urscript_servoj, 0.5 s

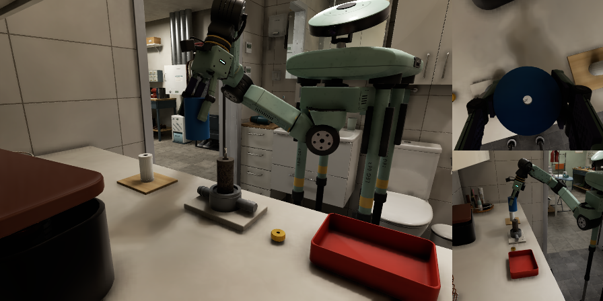R joints 68 116 -57 96 -76 99 45, 719 -100 231, 40 -4 -92, -13 -99 -1, 56. Torso joints 601. Base. Camera 1092 363 297, -69 -67 -26, -70 72 0
servoj([1.1933, 2.0173, -1.0021, 1.6795, -1.3192, 1.7365, 0.7849])
rq_move(136)
set_torso([0.601])
set_base([0.000, 0.000, 0.0000])

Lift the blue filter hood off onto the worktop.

servoj([1.2973, 1.8761, -1.1350, 1.8352, -1.4764, 1.6267, 0.8839])
rq_move(148)
set_base([0.000, 0.000, 0.0002])
